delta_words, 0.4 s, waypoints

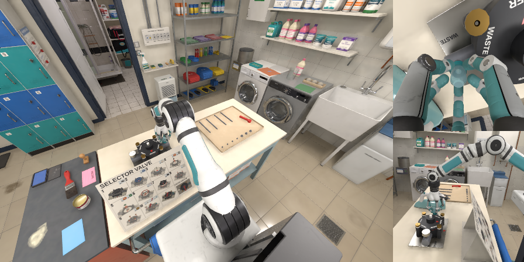R -241 760 686, -1 100 -1, -70 0 71, 33, tips 0 -24 146, 24 -8 147, 14 20 147, -14 20 147, -24 -8 147. Base. Head -33 44. Camera 856, 0 70 71, 100 0 0

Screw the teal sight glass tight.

R right 0 cw 2 close 10t500506498i492503497m494492497r505492497l508502497 B500500500
